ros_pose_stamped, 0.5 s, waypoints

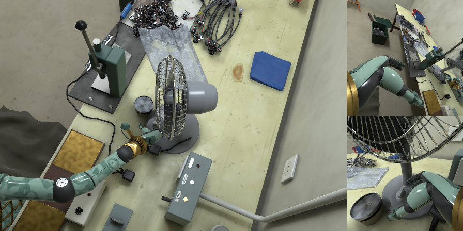R 496 -537 70, 72 31 -62, 39 -92 -1, 56, tips 13 -8 104, 13 86 105, 5 37 62. L 408 53 310, -20 -91 -36, -90 3 43, 81, tips 13 10 103, 18 -89 104, 3 -89 105. Camera 48 -668 1189, 42 6 -91, 37 -92 11
right_pose: {position: {x: 0.4960, y: -0.5372, z: 0.0698}, orientation: {x: -0.882, y: -0.178, z: -0.427, w: 0.090}}
right_gripper: {position: 0.0562}
right_thumb: {thumb_x: 0.0131, thumb_y: -0.0076, thumb_z: 0.1039}
right_index: {index_x: 0.0131, index_y: 0.0858, index_z: 0.1045}
right_middle: {middle_x: 0.0051, middle_y: 0.0366, middle_z: 0.0624}
left_pose: {position: {x: 0.4078, y: 0.0531, z: 0.3103}, orientation: {x: 0.655, y: -0.499, z: 0.241, w: 0.513}}
left_gripper: {position: 0.0806}
left_thumb: {thumb_x: 0.0127, thumb_y: 0.0103, thumb_z: 0.1033}
left_index: {index_x: 0.0178, index_y: -0.0890, index_z: 0.1043}
left_middle: {middle_x: 0.0034, middle_y: -0.0895, middle_z: 0.1053}

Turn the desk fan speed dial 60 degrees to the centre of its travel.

right_pose: {position: {x: 0.5079, y: -0.5454, z: 0.0538}, orientation: {x: -0.882, y: -0.178, z: -0.428, w: 0.090}}
right_gripper: {position: 0.0381}
right_thumb: {thumb_x: 0.0132, thumb_y: 0.0046, thumb_z: 0.1044}
right_index: {index_x: 0.0130, index_y: 0.0714, index_z: 0.1051}
right_middle: {middle_x: 0.0049, middle_y: 0.0367, middle_z: 0.0617}
left_pose: {position: {x: 0.4081, y: 0.0534, z: 0.3101}, orientation: {x: 0.655, y: -0.499, z: 0.241, w: 0.514}}
